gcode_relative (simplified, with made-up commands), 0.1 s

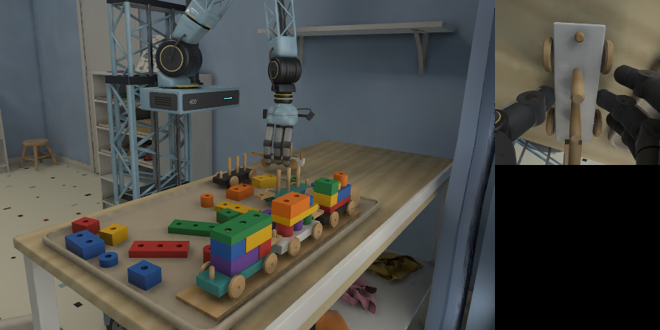R 495 20 60, 1 -1 -100, 31 -95 1, 43, tips 0 -36 176, 30 48 178, 0 30 179, -30 48 178. Base. Camera 1096 -1063 357, -54 80 -26, 82 57 2

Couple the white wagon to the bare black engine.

G91 G1 X-2.3 Y-15.7 Z16.0 A0.0 B0.0 C-5.1 S27.8
